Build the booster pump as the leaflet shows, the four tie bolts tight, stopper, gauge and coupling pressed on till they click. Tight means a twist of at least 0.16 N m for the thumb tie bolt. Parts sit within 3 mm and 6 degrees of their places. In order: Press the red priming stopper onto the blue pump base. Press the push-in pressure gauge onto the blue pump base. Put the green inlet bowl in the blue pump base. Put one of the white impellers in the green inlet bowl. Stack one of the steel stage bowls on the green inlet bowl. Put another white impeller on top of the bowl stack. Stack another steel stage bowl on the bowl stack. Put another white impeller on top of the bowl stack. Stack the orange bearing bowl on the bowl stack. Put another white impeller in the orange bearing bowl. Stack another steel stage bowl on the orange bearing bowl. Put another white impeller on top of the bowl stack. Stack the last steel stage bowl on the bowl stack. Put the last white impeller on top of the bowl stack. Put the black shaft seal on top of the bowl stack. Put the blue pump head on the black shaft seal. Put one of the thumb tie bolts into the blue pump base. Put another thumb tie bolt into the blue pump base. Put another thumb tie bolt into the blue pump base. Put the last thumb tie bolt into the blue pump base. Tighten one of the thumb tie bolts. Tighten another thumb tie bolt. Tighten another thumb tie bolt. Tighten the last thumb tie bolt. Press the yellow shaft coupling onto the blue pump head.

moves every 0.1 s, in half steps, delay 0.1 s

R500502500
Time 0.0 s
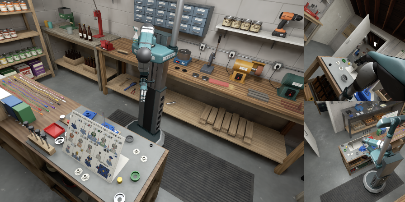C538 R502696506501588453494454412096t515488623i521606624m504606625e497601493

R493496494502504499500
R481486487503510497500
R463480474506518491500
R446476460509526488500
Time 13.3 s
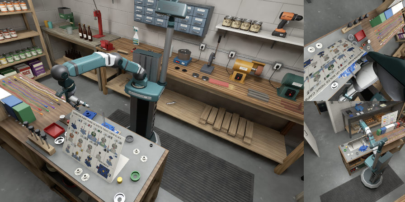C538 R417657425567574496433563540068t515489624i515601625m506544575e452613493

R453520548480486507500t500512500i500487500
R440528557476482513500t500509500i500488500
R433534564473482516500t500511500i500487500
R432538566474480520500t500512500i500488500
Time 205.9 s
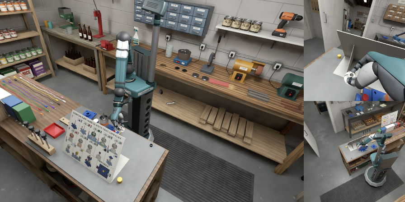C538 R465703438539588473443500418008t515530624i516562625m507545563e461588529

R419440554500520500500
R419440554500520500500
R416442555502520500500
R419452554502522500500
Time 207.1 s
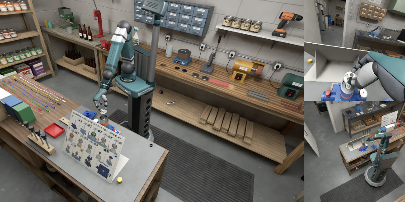C538 R434687459529588463422500438008t515530624i516562625m507545563e459579555

hold
hold
R498502500
Rt502507498m500500499
hold
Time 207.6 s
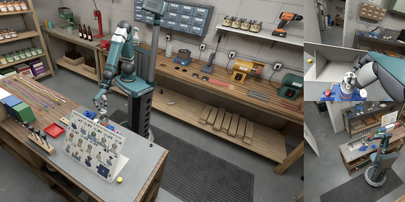C538 R434687459529588463422500438008t515530624i516562625m507545563e459579555

hold
R500504502495506497500
R499508506486514490500
R498510508484516488500
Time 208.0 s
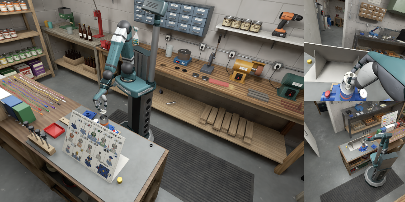C538 R434687459529587462421500439008t516530624i516562625m507545562e459579555

R497512503
R498514500
R500514500500500500500
R500514502
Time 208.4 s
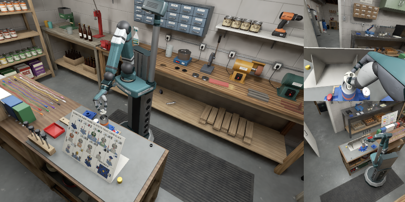C538 R433689459531583454417500445008t516530624i516562625m507545562e458579554

R500514502
R500516500
R500514500
hold
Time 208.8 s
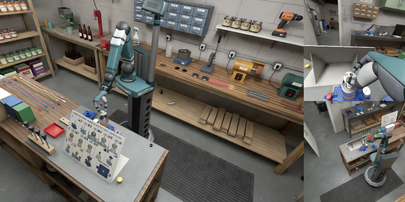C538 R433692459531583454417500445008t516531624i516562625m507545562e457580551

hold
R500526500
R500546500
R500552500
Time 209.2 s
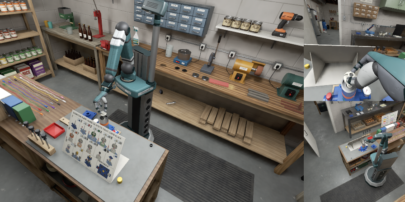C538 R433694459531583453417500445008t517531624i516562625m507545562e456581549

R500542502t499507499
R500528502
R500520502
hold
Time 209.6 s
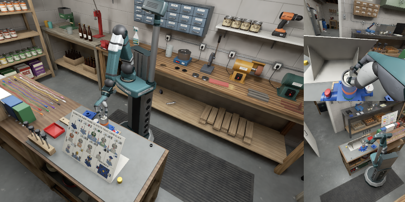C538 R433702459531583454417500445008t516531624i516562625m507545562e453583540

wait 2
Rt500503499i501496499
Rt500499500i500499500
Rt500498500i500502500
Rt500497500i500503500
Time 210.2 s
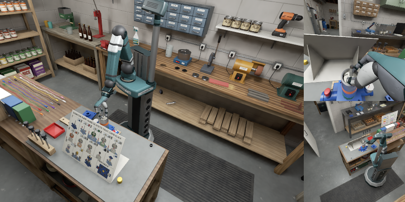C538 R433703459531583454417500445010t516530624i516563625m507545562e453584539

hold
Rm500500501
R500494500m500499505
R500480500t499500500i499501500m500499506
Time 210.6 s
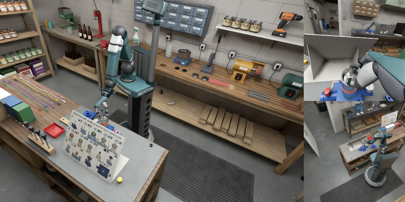C538 R433703459531583454417500445013t516527624i516565625m507545563e453584539

R500470500m500500506
R500470500m499501504
R500478500m499501503
hold
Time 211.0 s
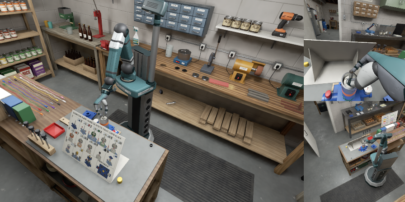C538 R433697459531583454417500445014t515527624i515567625m506545570e455582545

Rm500500502
hold
Rm500500502
R500490500t500496500i500504500
R502470499m500499501
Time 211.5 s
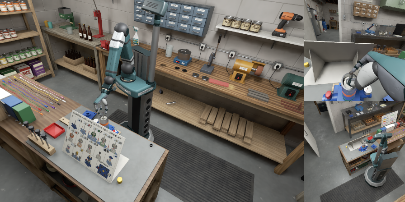C538 R433696459531583454417500445014t515527624i515567625m506545572e455581546

R522468493501492502500m500499501
R553490484503482503500i500501500m500499501
R576520476505474505500
R587540472505470505500
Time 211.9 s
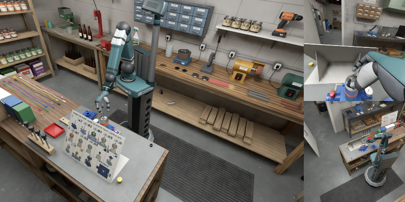C538 R438692458533584456420500440019t515523624i515570625m506544574e458580551

R591550473505470505500
R593554474505470505500
R593554474505470505500
R595554474505470505500
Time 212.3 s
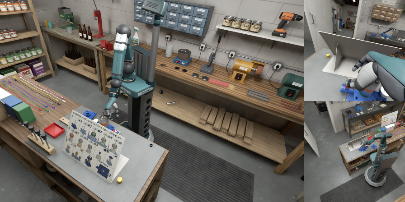C538 R456701453537587467435499424019t515523624i515570625m506544574e460583540

R595554474503470505500
R595554474503472505500
R596552472503472505500
R595552474502472507500
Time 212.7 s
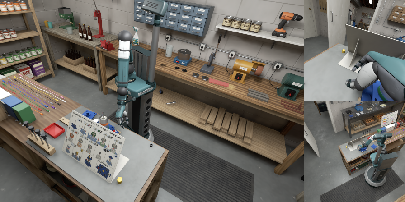C538 R475712448538590478453499412019t515523624i515570625m506544574e465589526

R595554474502472507500
R595554474502474507500
R595554476502474507500
R595554476502476507500
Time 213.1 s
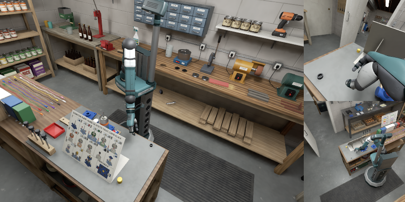C538 R494723443537592488471499404019t515523624i515570625m506544574e473597515

R593552476500476506500
R588550477500478506500
R573546481501482504500
R546542489500490502500
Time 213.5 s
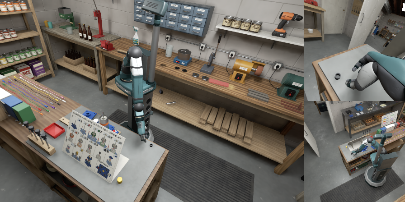C538 R513733438534594496489500401019t515523624i515570625m506544574e483607507

R522530495500494500500
R508516500500498500500
hold
hold
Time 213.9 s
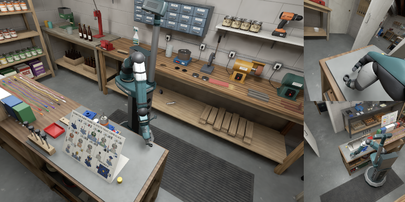C538 R519739436532595498494500400019t515523624i515570625m506544574e487613504

hold
R504514499
R510526500500498500500
R511532499
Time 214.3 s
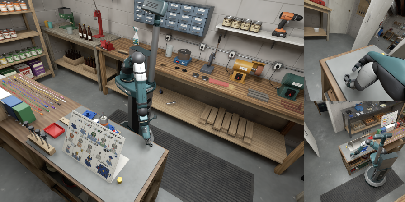C538 R520740437533594498494500400019t515523624i515570625m506544574e487614503

R509528498498498500500
R506518501
hold
hold
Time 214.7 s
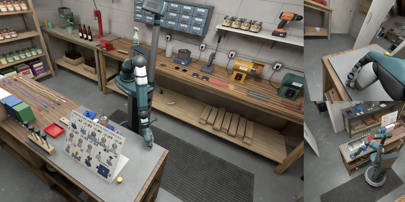C538 R522745436533594498495500400019t515523624i515570625m506544574e489618501

hold
Rt500511500i500489500
Rt500504499i500496499
Rt500503500i500496500
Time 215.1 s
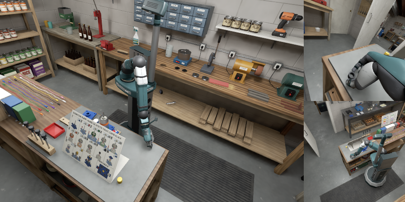C538 R522746437533594498495500400012t515528624i515565626m506544574e489618501

Rt500503500i500495500
Rt500502500i500496500
Rt500504500i500496500
Rt500503499i500496499
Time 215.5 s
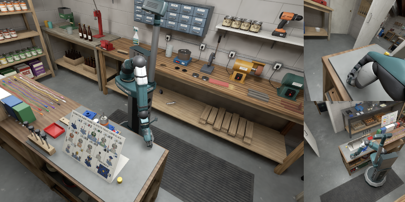C538 R522745437533594498495500400009t515529624i515562626m506544574e489618501

Rt500506498i501493498m500500497
R500490500
R500466500t500508499i501492498m500500497
R493438502m500500497
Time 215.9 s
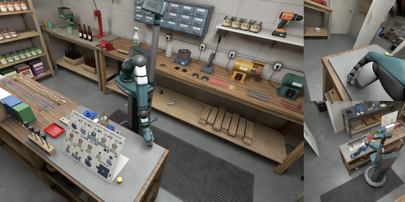C538 R522744436533594498495500400008t515530624i515561625m506544572e489617501

R483416504502502500500m500500497
R465410510502506500500t501507498m500500497
R440418516500510500500
R422432522500514500500m500500497
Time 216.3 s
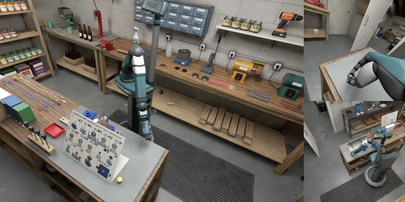C538 R516726438533594497492500400008t515530625i515561626m506544568e484605510

R410448523500518500500
R401458525502520500500
R397460526502520500500
R397460526500520500500
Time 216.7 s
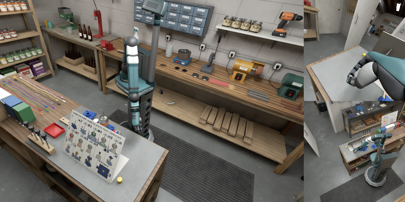C538 R497715443532594493479500402008t515530624i515561626m506544566e474594520

R397460526500522500500
R397460526502522500500
R394460527501522502500
R394460527501524502500
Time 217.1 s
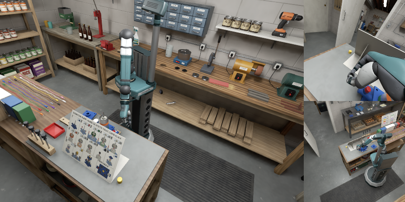C538 R477705448531594488464500407008t515530624i515561626m506544566e466586531

R395460525500524500500
R395460525500526500500
R394460527502526500500
R394460527501524502500
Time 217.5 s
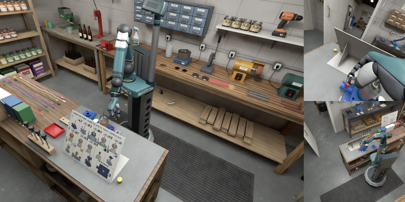C538 R456696453529594482447500415008t515530624i515561626m506544566e461582543

R397462526501524502500
R412472522500522502500
R434486517500516500500
R458498510502510500500
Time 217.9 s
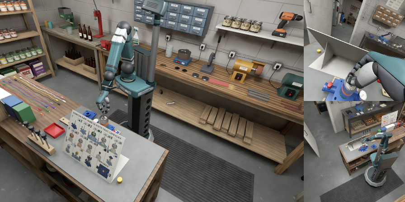C538 R437689458525594478435500424008t515530624i515561626m506544566e459580553

hold
R492502500500500502500
R496502501
hold
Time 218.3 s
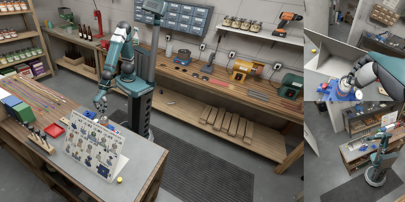C538 R434689458524594478433500426008t515530624i515561626m506544566e458579553

hold
hold
R499506498
R499508498
R498512500
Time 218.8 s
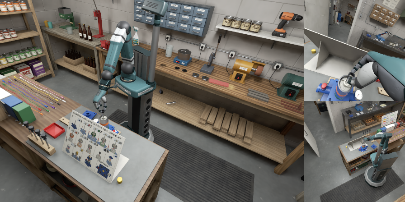C538 R433689458524595478433500426008t515530624i515561626m506544566e458580553

R500512500
R500514500
R500514500
R500514500
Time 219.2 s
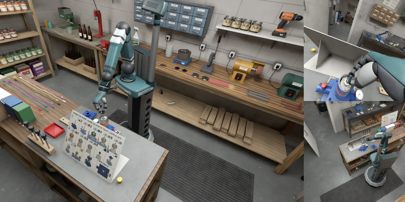C538 R433692458524595478433500426008t515530624i515561626m506544566e457580551

hold
hold
hold
hold
R500518500
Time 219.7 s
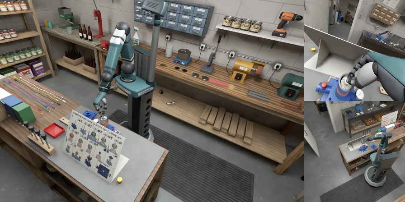C538 R433693458524595478433500426008t515530624i515561626m506544566e457580550

R500532500
R500536500
R500530500
R500522502
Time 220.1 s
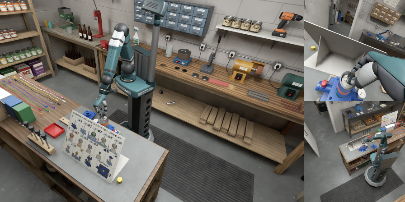C538 R433698458524595478433500426008t515530624i515561626m506544566e456581546

R500516502
hold
hold
hold
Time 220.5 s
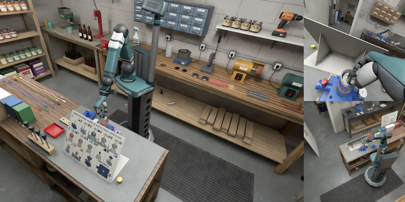C538 R433701458524595478433500426008t515530624i515561626m506544566e455582543

hold
Rt500506499i501495499m500500499
Rt500502500i500498500
Rt500499500i500501500m500500501
Rt500497500i500503500m500500501
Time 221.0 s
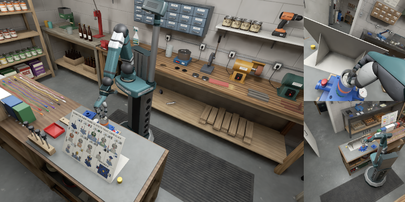C538 R433701458524595478433500426009t515529625i515562626m506544565e455582543

Rt500495499i500505499
Rt500494499i499507499m500499503
Rt500498500i499505500m500498504
Ri500502500m500499504
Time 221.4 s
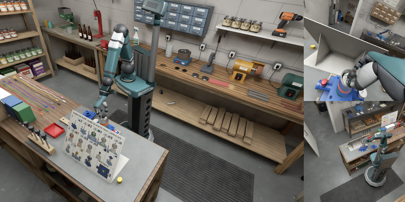C538 R433701458524595478433500426017t515524624i515568625m506543568e455582543

R498500500m500499503
R500480500t500501500m500500502
R500460500m500500502
R500452502
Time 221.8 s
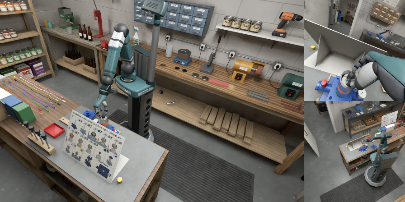C538 R433698458524595478433500426016t515525624i515569625m507542571e455582545

R500458500m500501502
R500476500
hold
Rm500501501
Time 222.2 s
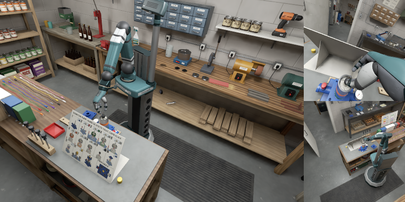C538 R433690459524595478433500426016t515525624i515569625m507543573e458580552

hold
R498502500t500494500i500506500
R492500508501498502500t500487500i500513500
R481502520504496507500
R464524536506492516500
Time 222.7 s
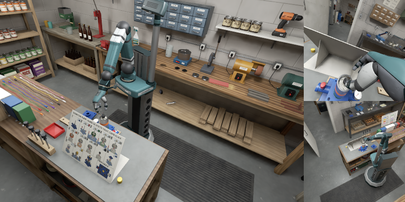C538 R432690460523595479433499426029t515517624i515577626m507544574e458580553

R451552550509488523500i500502500
R442566558511488523500
R438568561513488524500
R437568563514488526500
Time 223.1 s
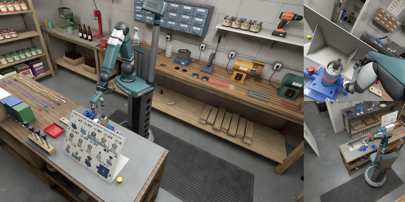C538 R422700470509599486440495420036t515512624i515581625m507544574e455580550

R437568563515488524500
R437568563517488525500
R437568565517488523500
R437568565517490523500
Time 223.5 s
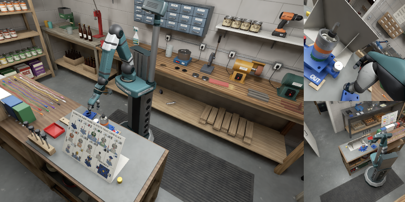C538 R408714483492600497449494414036t515512624i515581625m507544574e446584543

R435568562517490523500
R438566561519490521500
R443562556518490519500
R456554543513492514500
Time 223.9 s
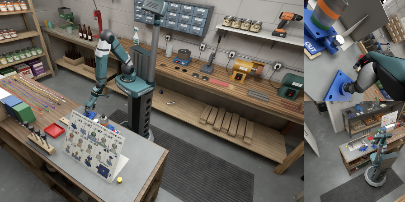C538 R395728496477597509456498410036t515512624i515581625m507544574e433591535

R475544527508496508500
R488526514
hold
hold
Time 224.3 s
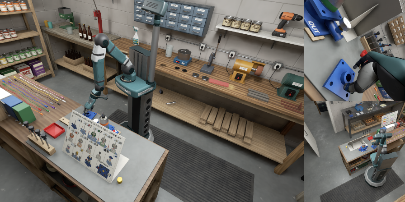C538 R391735501472595513459500409036t515512624i515581625m507544574e424598531

hold
R496516501
R491528504500502500500
R490532506
